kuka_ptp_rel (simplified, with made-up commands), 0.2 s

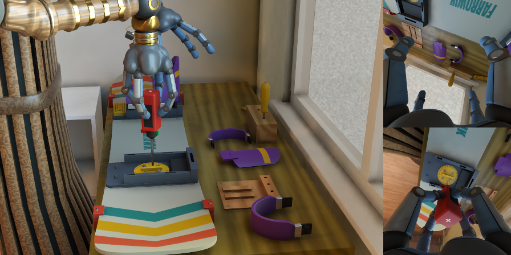R joints -49 -41 16 131 10 -91 64, 254 -208 243, 1 -1 -100, 89 -45 2, 35, tips 0 -25 178, 27 0 178, 1 29 178, -27 1 178. L joints -34 -35 1 131 -1 -68 3, 361 79 289, 41 -23 -88, -77 43 -47, 195, tips 0 110 179, 110 0 178, 0 -110 179, -110 0 179. Torso joints 675. Base. Camera 233 -1559 743, 9 92 -38, 100 -10 -1

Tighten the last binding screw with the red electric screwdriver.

R: PTP_REL {A1 0.72, A2 1.77, A3 0.76, A4 -1.03, A5 -0.18, A6 -1.13, A7 0.86}
R: GRIP(19.9)
L: PTP_REL {A1 0.00, A2 -0.06, A3 -0.03, A4 0.06, A5 -0.04, A6 0.01, A7 0.02}
